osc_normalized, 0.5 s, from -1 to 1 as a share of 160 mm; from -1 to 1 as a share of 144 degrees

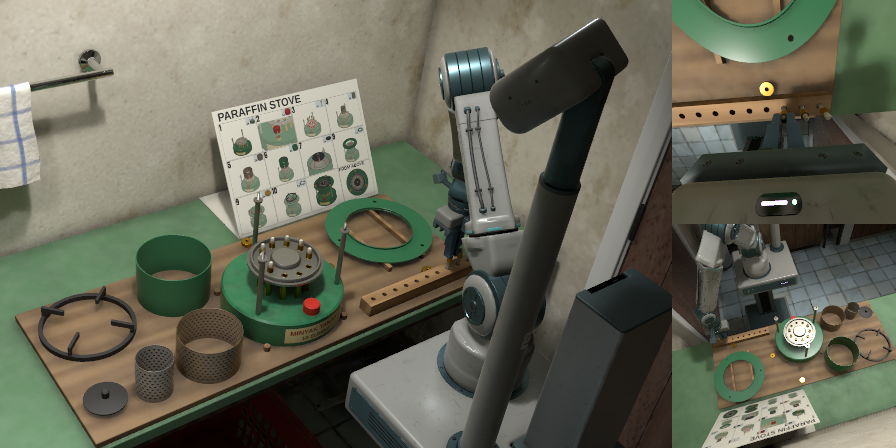R 411 -256 95, -1 0 -100, 3 -100 0, 8. Base. Camera -630 977 1253, 62 -53 -58, -58 -81 12

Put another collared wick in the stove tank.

[0.014, 0.013, 0.232, 0.000, 0.000, 0.000, 0.92, 0.000, 0.000, 0.000]
